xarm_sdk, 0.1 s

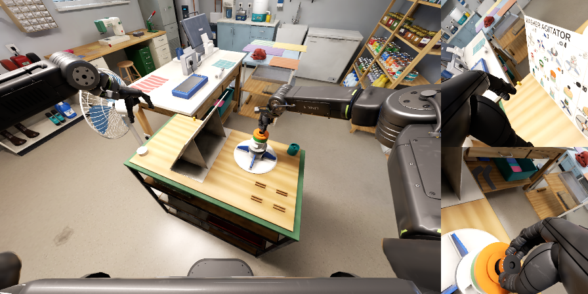R 643 -195 214, -18 1 -98, 98 -1 -18, 21, tips 13 23 103, 20 56 105, 6 57 105, -8 34 54, -18 33 49. L 575 282 352, 1 -1 -100, -90 43 -1, 80, tips 12 7 104, 20 -86 105, 6 -85 105, -8 -34 55, -18 -33 50. Base. Head 0 49. Camera 134 1 669, 66 0 -75, 0 -100 0
right.set_servo_cartesian([643.1, -194.6, 214.3, -169.3, -0.3, 89.2])
right.set_gripper_position(217)
right.move_thumb(12.8, 23.1, 103.5)
right.move_index(19.7, 55.9, 104.9)
right.move_middle(5.6, 56.8, 105.3)
right.move_ring(-8.2, 33.8, 54.4)
right.move_little(-18.0, 32.7, 49.0)
left.set_servo_cartesian([574.6, 282.1, 352.3, -179.4, -0.3, -115.2])
left.set_gripper_position(841)
left.move_thumb(12.1, 6.9, 104.3)
left.move_index(19.9, -85.7, 105.4)
left.move_middle(5.6, -85.3, 105.0)
left.move_ring(-8.2, -34.1, 55.1)
left.move_little(-17.7, -33.1, 49.5)
base.move(0.0, 0.0, 0.0)
head.move(-0.1, 48.6)

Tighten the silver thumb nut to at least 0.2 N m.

right.set_servo_cartesian([643.1, -194.6, 214.6, -169.9, 0.0, 54.2])
right.set_gripper_position(50)
right.move_thumb(14.5, 40.5, 97.9)
right.move_index(18.7, 47.3, 102.1)
right.move_middle(4.7, 45.9, 100.6)
right.move_ring(-8.2, 33.5, 52.1)
right.move_little(-17.2, 33.4, 47.5)
left.set_servo_cartesian([574.3, 282.2, 352.5, -179.4, -0.3, -115.2])
left.set_gripper_position(843)
left.move_thumb(12.2, 6.3, 104.5)
left.move_index(19.8, -84.9, 105.4)
left.move_middle(4.8, -86.1, 105.7)
left.move_ring(-8.3, -34.2, 54.7)
left.move_little(-17.5, -33.1, 49.7)
head.move(0.0, 48.6)
